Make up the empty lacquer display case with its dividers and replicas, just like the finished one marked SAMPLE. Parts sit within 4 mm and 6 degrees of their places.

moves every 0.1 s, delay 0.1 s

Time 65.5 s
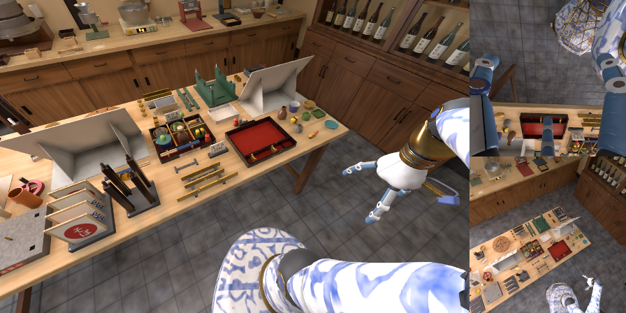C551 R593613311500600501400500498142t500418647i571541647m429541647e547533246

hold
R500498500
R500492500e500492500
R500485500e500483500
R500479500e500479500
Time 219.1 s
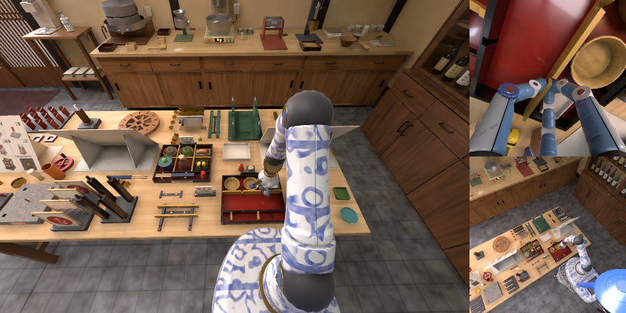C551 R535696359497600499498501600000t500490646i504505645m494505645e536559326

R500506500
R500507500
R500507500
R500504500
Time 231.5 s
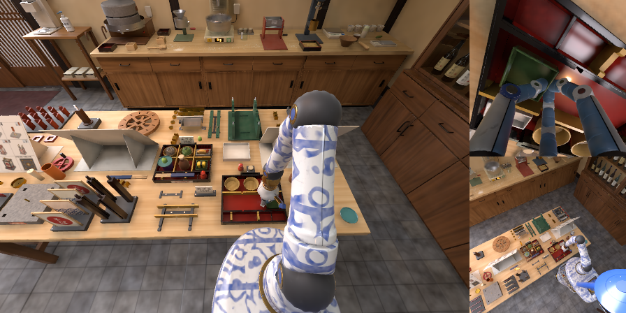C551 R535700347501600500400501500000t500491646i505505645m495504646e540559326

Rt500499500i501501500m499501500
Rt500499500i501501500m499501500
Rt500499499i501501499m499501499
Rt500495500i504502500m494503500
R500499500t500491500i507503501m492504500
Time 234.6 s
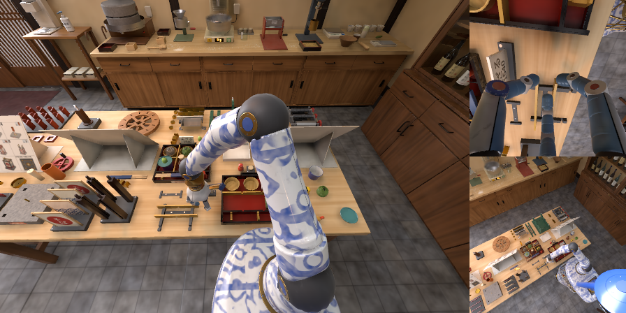C551 R458683334501600500470500405029t500477647i520511647m480511646e508560320

R455515493500479501500
R466524495501484501500
R482524498501491501500
R495519500
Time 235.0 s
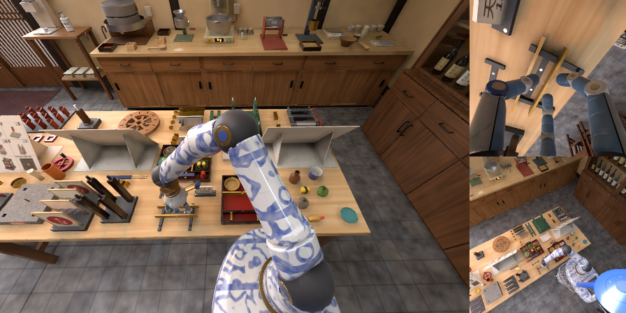C551 R440690331501600500499500400030t500477647i520511647m480511646e497571323

R500511500
hold
R501500500500500501500
hold
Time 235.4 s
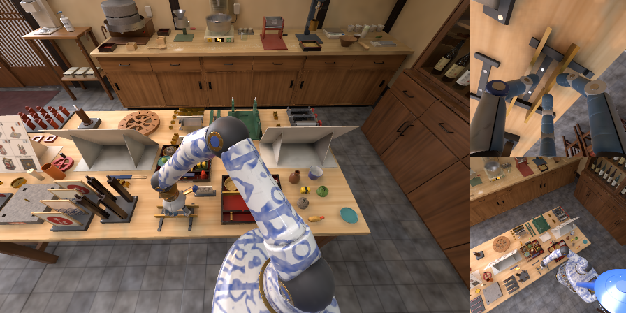C551 R440694331501600500500500400030t500477647i520511647m480511646e496573324

hold
hold
R502504495
R504508491500499500500
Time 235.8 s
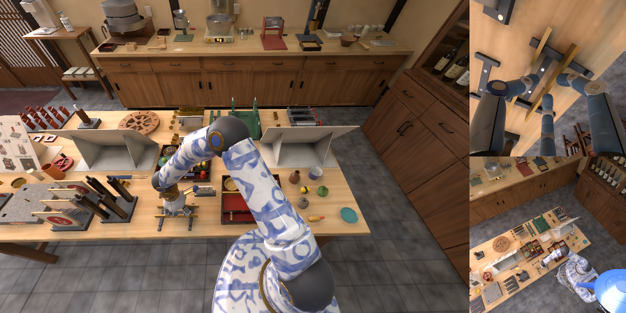C551 R440694331500600500500500400030t500477647i520511647m480511646e496573324

R503512492
R501513496
R501508499
hold
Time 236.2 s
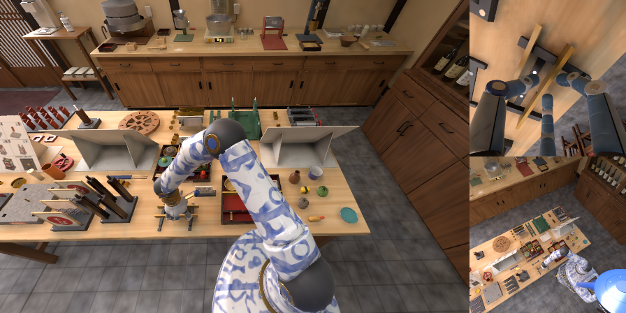C551 R441700328500600500501500400030t500477647i520511647m480511646e494575324

hold
Rt500503500i497499500m502499500
Rt500505500i496498500m504498500
Rt500505500i496498500
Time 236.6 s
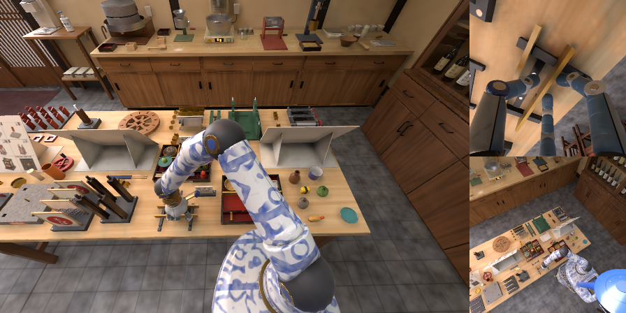C551 R441700328500600500501500400025t500480647i518511647m482510646e494575324

Rt500505500i496497500m504498500
Rt500505500i496497500m504498500
Rt500505500i495497500
Rt500505500i495498500m504498500
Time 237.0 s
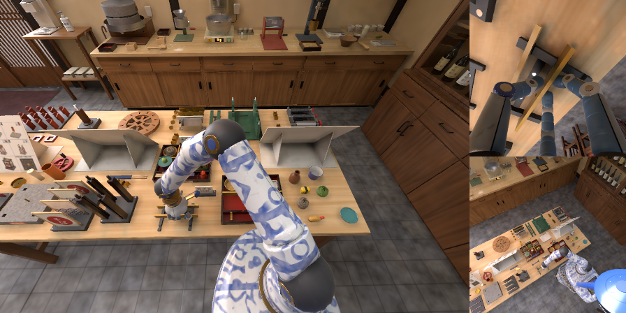C551 R441700328500600500501500400014t500486647i514507647m486508646e494575324

Rt500505500i495497500m504498500
Rt500500499i500500499
Rt500499499m504497500
Ri501500499m505497500
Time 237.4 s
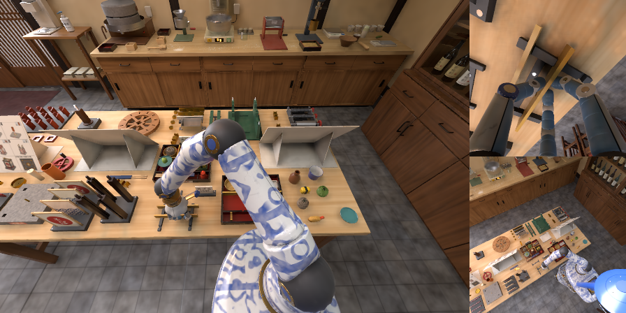C551 R441700328500600500501500400011t500487647i512507647m489507647e494575324

Rm505497500
Rm505496499
Rt500505498i494496497m508494495
Rt500518490i479488486m522486483
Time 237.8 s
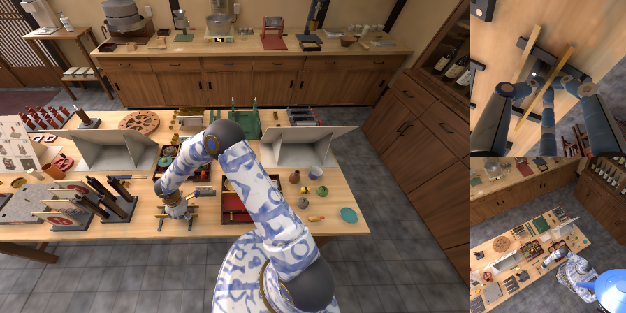C551 R441700328500600500501500400007t500486647i511506646m493505647e494575324

Rt500528481i468481472m532480468
Rt500531478i468481469m533479464
hold
Rt500529480
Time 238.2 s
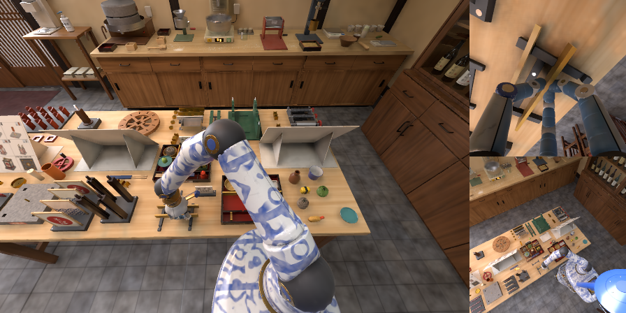C551 R441700328500600500501500400000t500489645i506505643m496505645e494575324

hold
hold
R500490500
R500478500
R501464500i470481470
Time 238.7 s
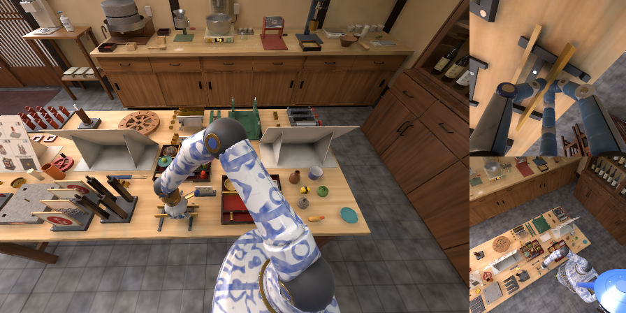C551 R441695329500600500500500400000t500489645i506505643m496505645e496572323

R505453500500502500500
R523455505500512500500
R544464510500522500500
R557477513499528500500
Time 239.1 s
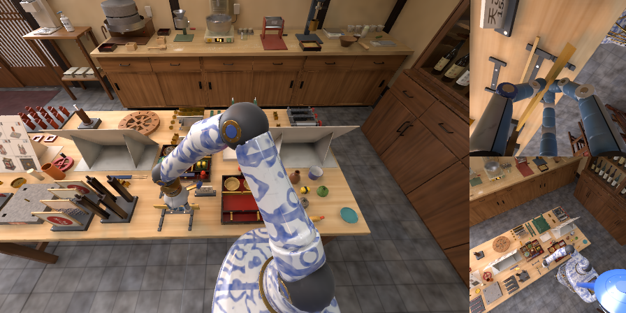C551 R451676331499600501483501401000t500489645i506505643m496505645e509557317

R563488514499531499500
R565495515499532499500
R565498515499533499500
R565499515499533500500
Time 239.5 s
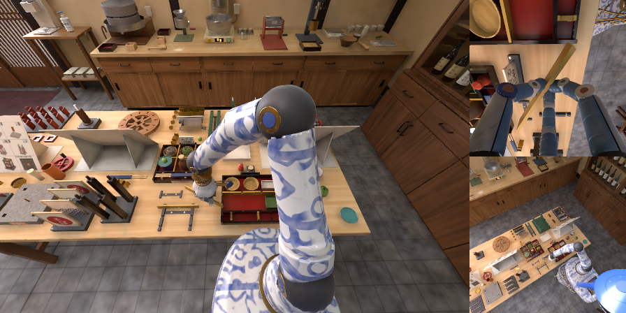C551 R479673338499600501439500421000t500490645i506505643m496505645e524547311

R565500514499532500500
R564501514500532499500
R563503515500532499500
R560506514500530499500
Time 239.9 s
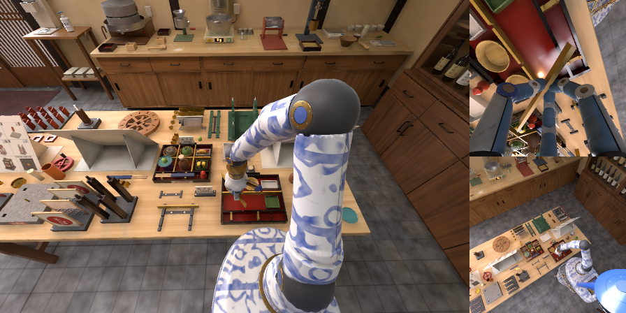C551 R507674345499600500408499460000t500490645i506505643m496505645e536544308

R557510513500528499500
R548519511500524499500
R538527509500519499500
R522527505500511499500
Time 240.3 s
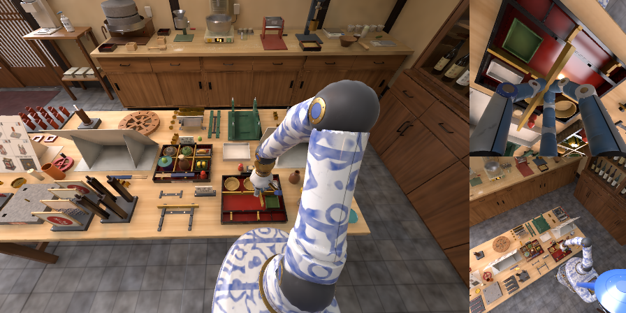C551 R529682350500600500400500496000t500490645i506505643m496505645e543548313

R507521501
R500511500
R499504500501500500500
hold
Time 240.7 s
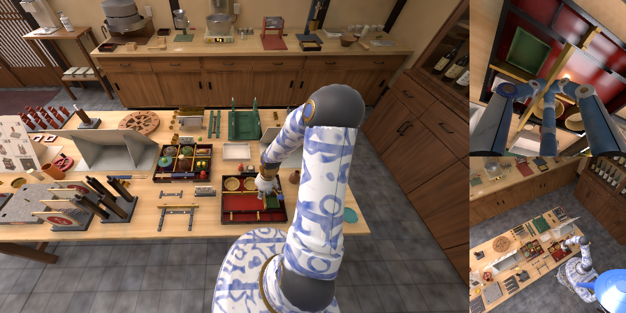C551 R531688350500600500400500500000t500490645i506505643m496505645e543551318

hold
hold
R499500502498501500500
R498502503496502500500
